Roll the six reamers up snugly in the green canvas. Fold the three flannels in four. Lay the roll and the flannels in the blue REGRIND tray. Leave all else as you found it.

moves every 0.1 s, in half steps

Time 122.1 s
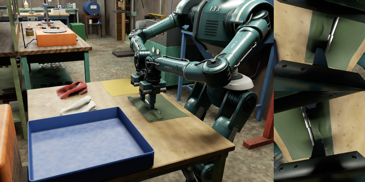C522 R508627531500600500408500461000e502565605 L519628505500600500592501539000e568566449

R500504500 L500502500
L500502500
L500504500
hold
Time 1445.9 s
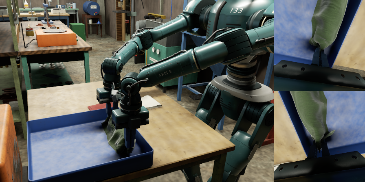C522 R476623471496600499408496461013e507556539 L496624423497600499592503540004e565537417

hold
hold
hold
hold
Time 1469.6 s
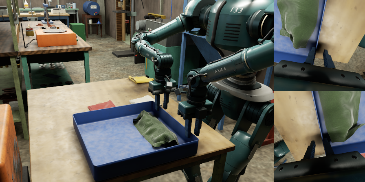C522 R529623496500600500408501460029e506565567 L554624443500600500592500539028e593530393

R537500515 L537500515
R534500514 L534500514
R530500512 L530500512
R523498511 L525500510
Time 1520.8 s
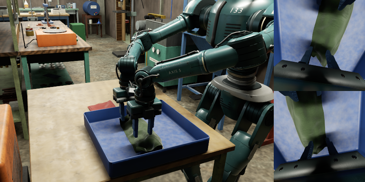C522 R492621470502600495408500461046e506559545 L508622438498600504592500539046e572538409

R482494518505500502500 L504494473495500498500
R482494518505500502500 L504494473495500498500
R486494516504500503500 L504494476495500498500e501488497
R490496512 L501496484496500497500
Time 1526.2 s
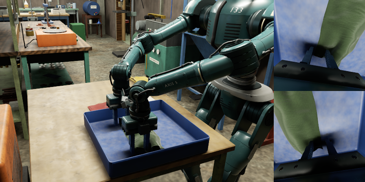C522 R486629472500600501408500460038e508561542 L504632429500600500592500539038e570545413

R499504503500500500497 L500502500500500500497
R498504501500500500497 L500500500500500500497
R498504501501500502497 L500500500500500500497
R500504500501500502497 L500500500500500500497
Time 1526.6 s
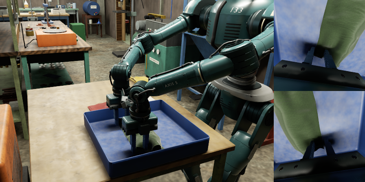C522 R486629472500600501408500460032e508561542 L505632429500600500592500539032e570545413

L498502501500500500497
R498504501500500500497 L497502499500500500497
L500504500500500500497
R498504501500500500497 L500504500500500500497
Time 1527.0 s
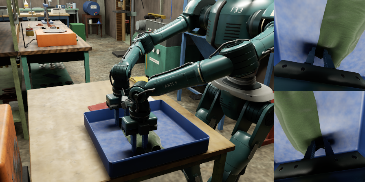C522 R486629472500600501408500460028e508561542 L504632429500600500592500539026e569545413

L500504500500500500497
R500504500501502502497 L500506500500500500497
hold
R498504501500500500497 L500504500500500500497
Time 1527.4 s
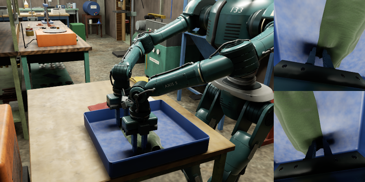C522 R486629472500600501408500461022e508561542 L505632429500600500592500539022e570545413

R497504499
R497504499500500500497 L499504498500500500497
hold
R500504500500500500497 L500504500500500500497
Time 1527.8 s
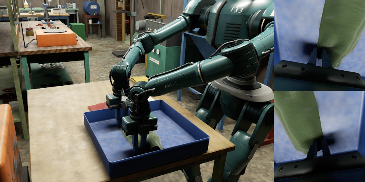C522 R486629472500600501408500461016e508561542 L504632429500600500592500539016e570545413

hold
R498504501501500502497 L500504500500500500497
hold
R498502501500500500497 L500504500500500500497
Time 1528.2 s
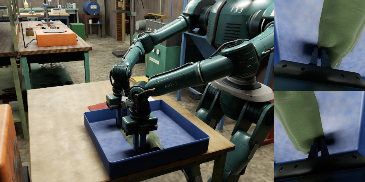C522 R486629472500600501408500461010e508561542 L505632429500600500592500539011e570545413

hold
R500502500500500500497 L499504498500500500497
R500502500
R500504500
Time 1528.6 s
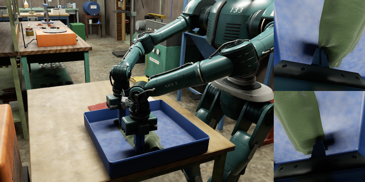C522 R486629473500600501408500461000e508561542 L504632429500600500592500539003e570545413

R499504498
R500506500
R500506500 L502504499
R500506500
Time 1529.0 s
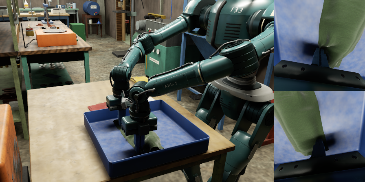C522 R486630473500600501408500461000e509562542 L504632429500600500592500539003e570545413

R502504499 L503504501
R502504499
R500506500
R500506500
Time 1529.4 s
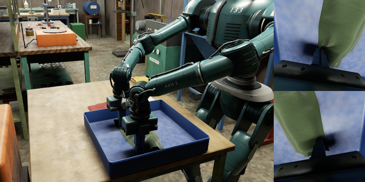C522 R486631473500600501408500461000e509562541 L505632429500600500592500539003e570545413

hold
R502504499 L503504501
R503506501
R501506502
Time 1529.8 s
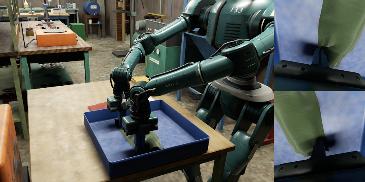C522 R486632473500600501408500461000e509562541 L505632429500600500592500539003e570545413

hold
R501506502500500500500 L503504501
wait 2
L502506499
hold
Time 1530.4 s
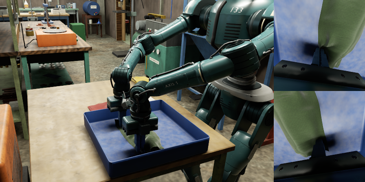C522 R486632473499600500408500461000e509562542 L505632429500600500592500539003e570545413

R504504503 L504504500
hold
R501506502
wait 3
R501504502
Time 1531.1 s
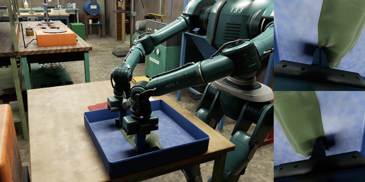C522 R486632473500600501408500461000e509562542 L505632429500600500592500539003e570545412

hold
L502506499
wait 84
R498504501
hold
hold
hold
hold
hold
hold
hold
hold
hold
hold
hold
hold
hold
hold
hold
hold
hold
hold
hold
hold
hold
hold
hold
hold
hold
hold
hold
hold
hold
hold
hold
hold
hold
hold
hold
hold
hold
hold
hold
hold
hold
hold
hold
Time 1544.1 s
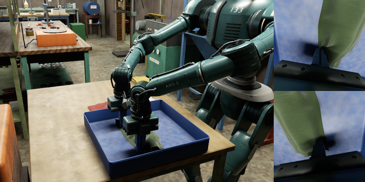C522 R486632473500600501408500461000e509562542 L505632429500600500592500539003e570545412

R498500501
R498498501
R496496500
hold
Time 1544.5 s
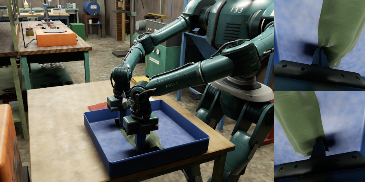C522 R486631473500600501408500461000e509562542 L505632429500600500592500539003e570545412

R497496499499500498500
hold
hold
R500502500
